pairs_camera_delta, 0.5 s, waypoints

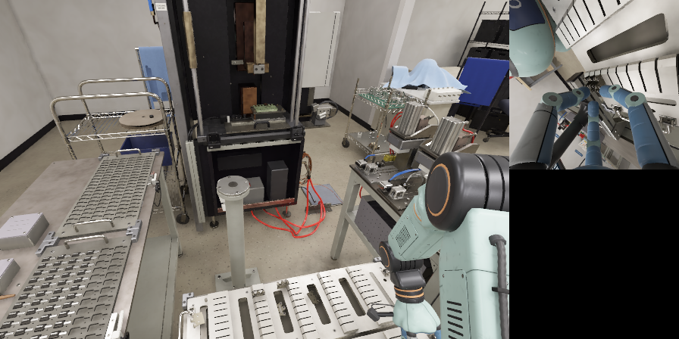R 392 452 557, 15 98 -16, 76 -1 65, 18, tips 0 -16 147, 16 9 148, -15 7 147. Base. Camera 1550, 0 -84 -54

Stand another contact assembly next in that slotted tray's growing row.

position x=-160 y=-74 z=+63 rotation rx=+0.3 ry=+4.7 rz=-1.2 grip=-1 thumb thumb_x=+0 thumb_y=+1 thumb_z=+0 index index_x=-2 index_y=+0 index_z=-1 middle middle_x=+1 middle_y=+1 middle_z=-1 | base forward=+0 left=+0 turn_left=+0.0
